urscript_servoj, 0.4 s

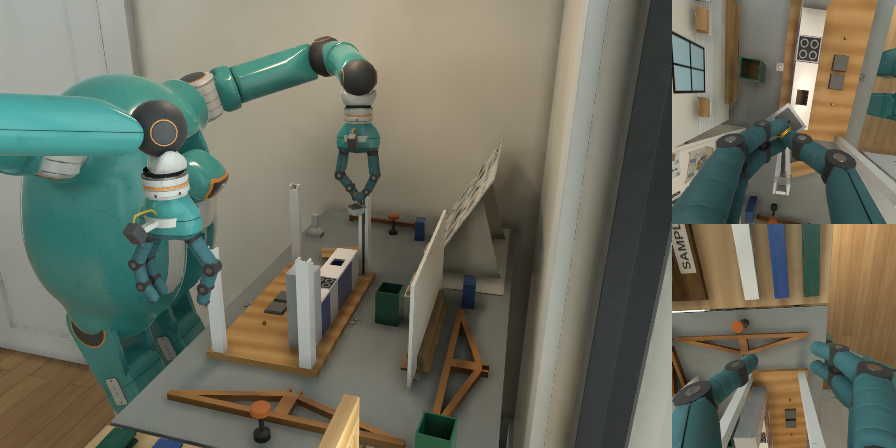R joints 84 103 -73 129 -76 82 45, 319 -350 209, 1 0 -100, -100 -1 -1, 57, tips 0 -37 145, 12 37 146, -12 37 146. L joints 103 60 -82 103 -74 79 -112, 447 125 222, 3 -11 -99, -100 -7 -2, 0, tips 0 5 145, 12 -4 146, -12 -4 146. Torso joints 487. Base. Camera 759 -970 584, -29 89 -35, 95 31 -1
servoj([1.4742, 1.7909, -1.2654, 2.2533, -1.3178, 1.4377, 0.7872]) # right
rq_move(140) # right
set_thumb([0.000, -0.037, 0.145]) # right
set_index([0.012, 0.037, 0.146]) # right
set_middle([-0.012, 0.037, 0.146]) # right
servoj([1.7909, 1.0398, -1.4388, 1.8053, -1.2919, 1.3746, -1.9554]) # left
rq_move(255) # left
set_thumb([0.000, 0.005, 0.145]) # left
set_index([0.012, -0.004, 0.146]) # left
set_middle([-0.012, -0.004, 0.146]) # left
set_torso([0.487])
set_base([0.000, 0.000, 0.0000])

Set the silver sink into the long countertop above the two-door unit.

rq_move(139) # right
set_index([0.012, 0.036, 0.146]) # right
set_middle([-0.012, 0.036, 0.146]) # right
servoj([1.7011, 0.9514, -1.4032, 1.7977, -1.3280, 1.3774, -2.4896]) # left
set_thumb([0.000, 0.001, 0.143]) # left
set_index([0.012, -0.001, 0.145]) # left
set_middle([-0.012, 0.000, 0.145]) # left
set_base([0.000, 0.000, 0.0001])
